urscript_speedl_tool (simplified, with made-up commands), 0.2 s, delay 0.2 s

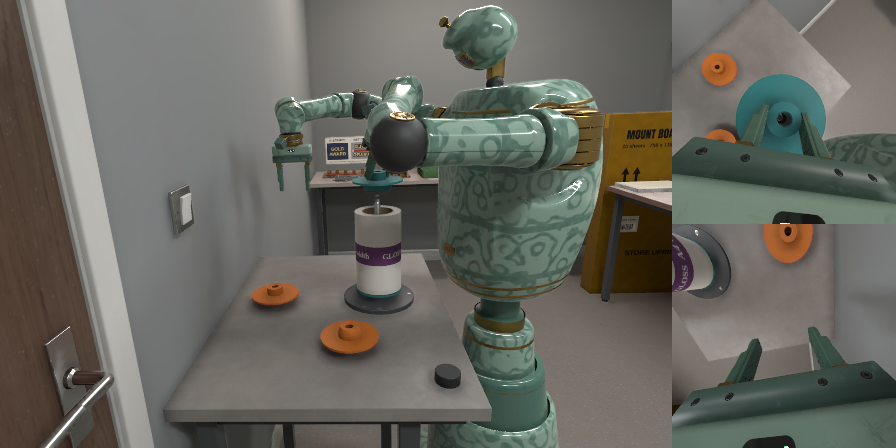R -131 215 1194, 0 100 -1, -100 0 3, 66. L 97 160 1024, -23 87 43, 88 0 48, 42. Base. Camera 504, -1 27 96, 100 4 0

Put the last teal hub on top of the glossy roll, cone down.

right: speedl(in_tool([0.000, 0.000, 0.000, 0.00, 0.00, 0.00]), a=5)
right: rq_move(103)
left: speedl(in_tool([-0.028, -0.001, 0.057, 0.00, 0.00, 0.00]), a=5)
left: rq_move(169)
set_base([0.000, 0.000, 0.00])
